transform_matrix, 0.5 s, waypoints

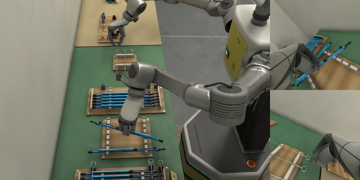R 666 -229 50, 2 21 -98, 100 -7 0, 4, tips 16 36 134, 17 65 136, 7 47 80, -11 43 72. L 624 363 82, 0 0 -100, -38 -92 0, 0, tips 17 -43 135, 26 -59 136, 6 -59 135, -11 -45 61. Base. Camera 622 1062 1002, -3 -70 -71, -100 4 0
right matrix: 0.068 0.998 0.016 0.666 0.976 -0.070 0.207 -0.229 0.208 0.001 -0.978 0.050; gripper: 0.004; thumb: 0.016 0.036 0.134; index: 0.017 0.065 0.136; middle: 0.007 0.047 0.080; ring: -0.011 0.043 0.072
left matrix: 0.925 -0.380 -0.005 0.624 -0.380 -0.925 -0.002 0.363 -0.004 0.004 -1.000 0.082; gripper: 0.000; thumb: 0.017 -0.043 0.135; index: 0.026 -0.059 0.136; middle: 0.006 -0.059 0.135; ring: -0.011 -0.045 0.061
base: 0.000 0.000 0.000

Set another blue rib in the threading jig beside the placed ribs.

right matrix: 0.068 0.998 0.016 0.666 0.976 -0.070 0.207 -0.230 0.207 0.001 -0.978 0.050; thumb: 0.016 0.037 0.134; index: 0.016 0.065 0.136; ring: -0.010 0.044 0.071
left matrix: 0.426 -0.905 -0.002 0.626 -0.905 -0.426 -0.001 0.293 0.000 0.002 -1.000 0.085; thumb: 0.018 -0.055 0.131; index: 0.024 -0.053 0.133; middle: 0.006 -0.053 0.133; ring: -0.011 -0.046 0.060
